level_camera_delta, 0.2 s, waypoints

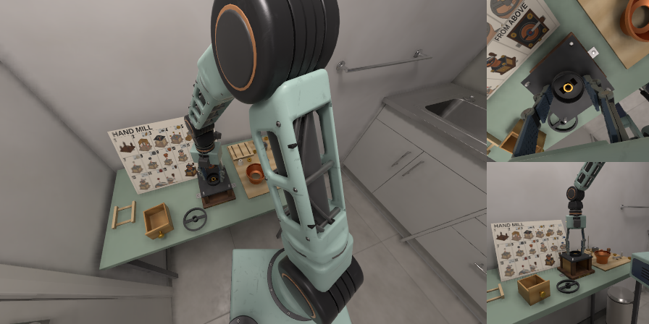R -129 571 394, 0 100 1, 99 0 -11, 61. Base. Camera 690, 0 77 64, 100 0 0

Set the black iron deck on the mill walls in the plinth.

R500500500500500500512 B500500500
